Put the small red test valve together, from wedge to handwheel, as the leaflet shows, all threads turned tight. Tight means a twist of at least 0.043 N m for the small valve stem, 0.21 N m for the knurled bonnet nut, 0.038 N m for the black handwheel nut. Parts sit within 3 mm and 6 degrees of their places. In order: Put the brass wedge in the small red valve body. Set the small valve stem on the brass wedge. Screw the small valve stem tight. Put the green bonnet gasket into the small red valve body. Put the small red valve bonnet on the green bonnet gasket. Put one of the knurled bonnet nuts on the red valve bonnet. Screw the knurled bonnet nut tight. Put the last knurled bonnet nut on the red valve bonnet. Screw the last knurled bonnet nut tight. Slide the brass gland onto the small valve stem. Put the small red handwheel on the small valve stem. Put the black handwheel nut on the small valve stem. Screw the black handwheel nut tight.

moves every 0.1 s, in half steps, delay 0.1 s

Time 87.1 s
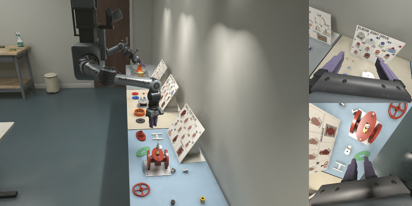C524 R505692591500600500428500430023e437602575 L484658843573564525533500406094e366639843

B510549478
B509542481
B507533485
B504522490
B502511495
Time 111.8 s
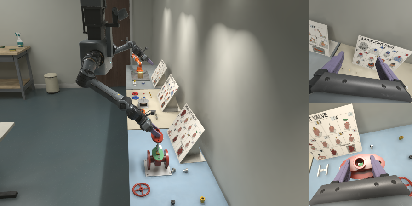C524 R515694569571570509512501401056e401611589 L503658862574564518524500403094e386639872

R505512485
R500510500
R499500498
hold
hold
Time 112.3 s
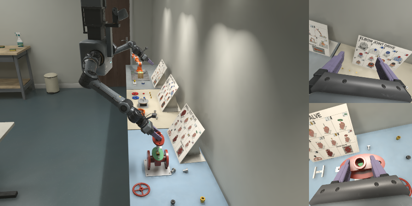C524 R516696565571570508511500401056e405612590 L503657862575564518524500403094e386639872

hold
hold
hold
R501494497
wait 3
R500500496
R500506494500498500500
R499512496
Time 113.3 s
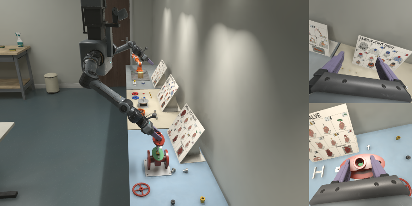C524 R516697565571570508511500401056e405612590 L503657862575564518524500403094e386639872

R500516500
R500522500
R499524498
R499526498
R501528497
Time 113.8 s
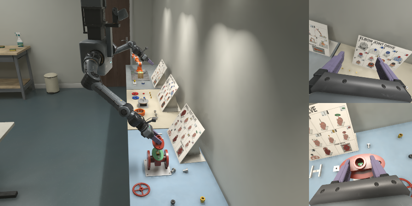C524 R516703565571570509512501401056e408615591 L503657862575564518524500403094e386639872

R499524498
R499514498
R499504498
hold
hold
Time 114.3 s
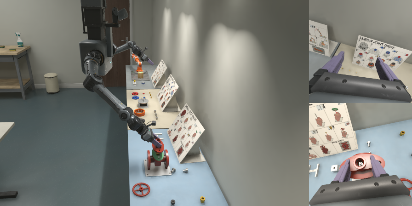C524 R516709565571570509512500401056e411618592 L503657862575564518524500403094e386639872

R499502498500502500500
R497508499
R497518499
R499526498
R501526497
R501520497
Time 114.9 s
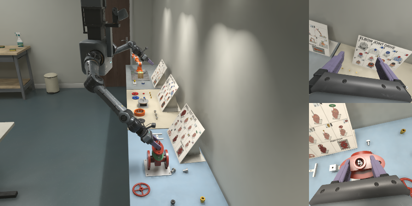C524 R516714565571570508511501401056e412620593 L503657862575564518524500403094e386639872

R499516498
R499516498
R499518498
R499516498
R499512498
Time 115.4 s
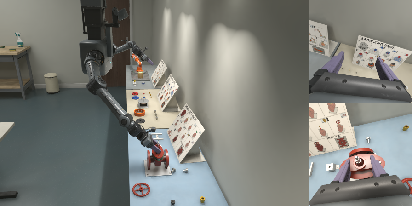C524 R516720565571570508511501401056e416624594 L503657862575564518524500403094e386639872

R499506498
R499500498
hold
hold
R500504500499500503511
hold
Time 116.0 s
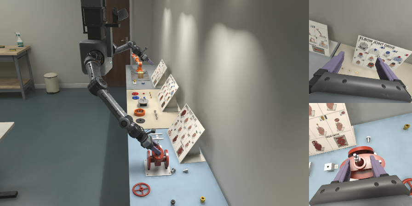C524 R516722565571570508511500401056e416626595 L503657862575564518524500403094e386639872

R500504500500500500500
hold
hold
R500500500
R493490498
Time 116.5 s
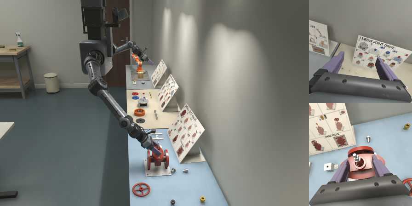C524 R516723564571570508511500401067e417626595 L503658862575564518524500403094e386639872

R480472497
R464450494
R450434493
R441426492
R436424494
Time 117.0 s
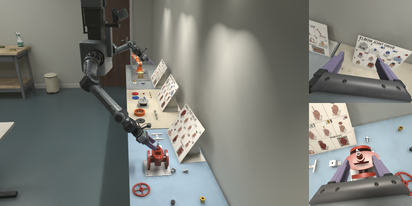C524 R507710563571570507511500401067e406618591 L503658862575564518524500403094e386639872

R433428493
R438436493
R449448496
R467466497
R484484497
